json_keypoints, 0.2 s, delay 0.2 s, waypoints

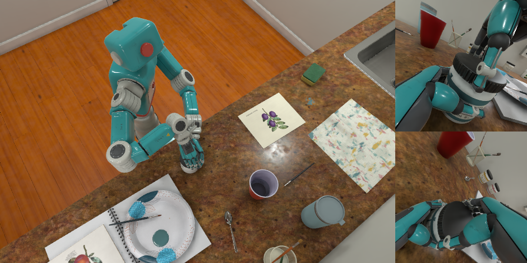R 307 -283 76, 0 0 -100, 62 -79 0, 63, tips 10 -8 81, 14 69 82, 2 69 83, -9 69 81, -18 64 70. L 302 -287 34, -38 -90 -19, -92 39 0, 63, tips 10 8 81, 15 -69 82, 3 -67 84, -7 -68 81, -19 -69 67. Camera 391 -631 1028, -7 43 -90, 99 17 0
{"right": {"points": [307.2, -283.0, 195.7, 281.5, -250.0, 75.7, 333.0, -315.7, 75.7], "thumb": [10.0, -7.7, 81.0], "index": [14.2, 69.2, 82.1], "middle": [2.4, 69.5, 82.6], "ring": [-8.8, 68.9, 80.6], "little": [-17.9, 63.6, 69.9]}, "left": {"points": [348.1, -178.6, 56.7, 263.8, -270.8, 33.8, 340.6, -303.3, 34.0], "thumb": [10.2, 7.9, 81.0], "index": [14.7, -69.3, 82.1], "middle": [3.3, -66.8, 84.0], "ring": [-7.2, -68.0, 81.2], "little": [-18.8, -68.9, 66.5]}}

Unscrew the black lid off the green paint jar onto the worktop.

{"right": {"points": [305.8, -282.8, 194.1, 276.8, -260.7, 74.2, 334.5, -303.9, 74.0], "thumb": [10.0, 9.6, 82.9], "index": [13.3, 56.7, 84.8], "middle": [3.2, 60.6, 83.5], "ring": [-7.8, 65.0, 81.1], "little": [-17.9, 63.4, 70.0]}, "left": {"points": [347.5, -178.4, 55.4, 269.3, -273.2, 32.4, 334.3, -300.6, 31.9], "thumb": [8.6, -38.4, 77.2], "index": [13.4, -45.4, 85.0], "middle": [2.6, -49.0, 83.0], "ring": [-6.8, -56.2, 82.5], "little": [-18.9, -68.9, 66.5]}}
